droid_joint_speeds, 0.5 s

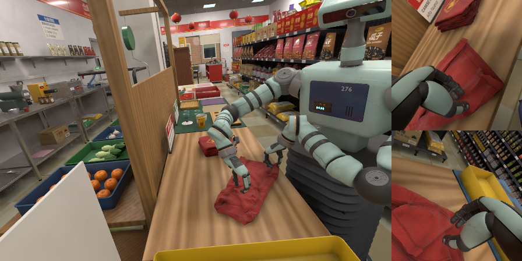R joints 61 36 -49 85 110 -84 -19, 498 -50 892, 1 -4 -100, -4 100 -4, 24, tips 13 21 104, 18 57 105, 4 58 105. L joints 59 13 -74 119 68 -110 92, 272 -101 867, -11 12 -99, -64 75 16, 12, tips 13 -27 104, 18 -52 105, 4 -52 105. Torso joints 256. Base. Camera 840 373 1333, -39 -84 -37, -89 45 -10

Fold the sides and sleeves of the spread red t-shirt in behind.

[-0.17, 0.36, 0.05, 0.41, 0.16, -0.10, -0.03, 0.70, 0.000, 0.000, 0.000, 0.000, 0.000, 0.000, 0.000, 0.000, 0.000, -0.02, -0.02, -0.02, -0.02, -0.03, 0.03, -0.04, 0.84, 0.000, 0.000, 0.000, 0.000, 0.000, 0.000, 0.000, 0.000, 0.000, 0.000, 0.000, 0.000, 0.000]
